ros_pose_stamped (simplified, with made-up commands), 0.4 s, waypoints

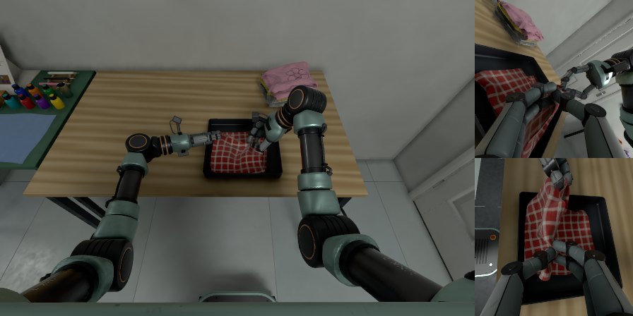R 594 -52 911, 16 50 -85, 98 -2 18, 0, tips 0 -5 142, 12 7 145, -12 6 144. L 608 64 923, 33 -93 -15, -58 -33 74, 0, tips 0 5 143, 12 -4 145, -12 -6 145. Base. Head 0 54. Camera 127 0 1478, 58 0 -81, 0 -100 0
right_pose: {position: {x: 0.5938, y: -0.0523, z: 0.9107}, orientation: {x: -0.670, y: -0.691, z: -0.244, w: 0.120}}
right_gripper: {position: 0.0000}
right_thumb: {thumb_x: 0.0000, thumb_y: -0.0051, thumb_z: 0.1425}
right_index: {index_x: 0.0115, index_y: 0.0065, index_z: 0.1448}
right_middle: {middle_x: -0.0115, middle_y: 0.0063, middle_z: 0.1443}
left_pose: {position: {x: 0.6075, y: 0.0644, z: 0.9234}, orientation: {x: 0.744, y: -0.142, z: 0.330, w: 0.563}}
left_gripper: {position: 0.0000}
left_thumb: {thumb_x: 0.0000, thumb_y: 0.0054, thumb_z: 0.1430}
left_index: {index_x: 0.0115, index_y: -0.0045, index_z: 0.1452}
left_middle: {middle_x: -0.0115, middle_y: -0.0063, middle_z: 0.1449}
base: {forward: 0.0000, left: 0.0000, turn_left: 0.000}
head: {pan: -0.001, tilt: 0.948}

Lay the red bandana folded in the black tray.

right_pose: {position: {x: 0.6397, y: -0.0530, z: 0.8763}, orientation: {x: -0.634, y: -0.708, z: -0.311, w: 0.030}}
right_thumb: {thumb_x: 0.0000, thumb_y: 0.0134, thumb_z: 0.1314}
right_index: {index_x: 0.0115, index_y: -0.0102, index_z: 0.1366}
right_middle: {middle_x: -0.0115, middle_y: -0.0091, middle_z: 0.1365}
left_pose: {position: {x: 0.6636, y: 0.0651, z: 0.8826}, orientation: {x: 0.817, y: 0.024, z: 0.236, w: 0.525}}
left_gripper: {position: 0.0005}
left_thumb: {thumb_x: 0.0000, thumb_y: -0.0144, thumb_z: 0.1312}
left_index: {index_x: 0.0115, index_y: 0.0121, index_z: 0.1366}
left_middle: {middle_x: -0.0115, middle_y: 0.0108, middle_z: 0.1359}
base: {forward: -0.0002, left: 0.0000, turn_left: 0.000}
head: {pan: -0.001, tilt: 0.947}
